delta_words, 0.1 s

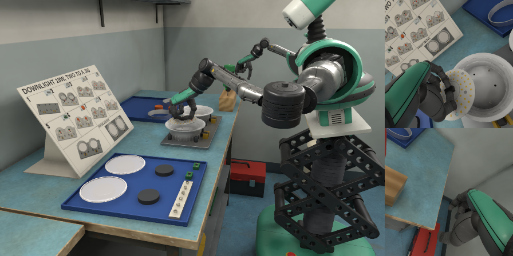R 293 330 1676, 0 100 1, -92 -1 40, 35, tips 15 13 125, 15 81 125, 6 43 74, -10 40 66, -22 39 59. L -37 357 992, 1 100 0, 98 -1 -20, 2, tips 18 -34 106, 20 -56 108, 7 -45 63, -10 -43 56, -22 -41 51. Base. Camera 1229, 0 36 93, 100 0 0

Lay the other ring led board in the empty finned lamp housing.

R right 0 open 1t501499500i501499500m500500500r500501499l500500500 L right 9 down 9 away 39 tipaway 0 close 2t500497498i500506497m500500500r500500500l501501501
